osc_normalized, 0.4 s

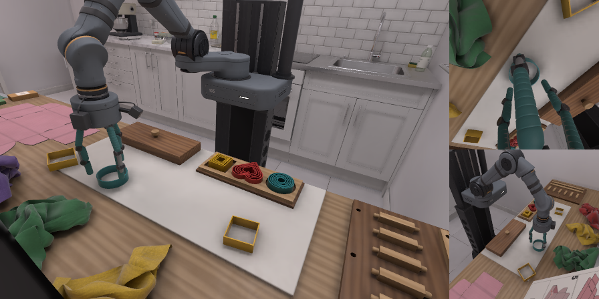R 572 -85 51, 0 0 -100, -17 -99 0, 88. Camera 901 440 437, -76 -41 -50, -49 87 4

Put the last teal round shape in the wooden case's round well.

[0.001, 0.001, -0.093, 0.000, 0.000, 0.000, -0.38]
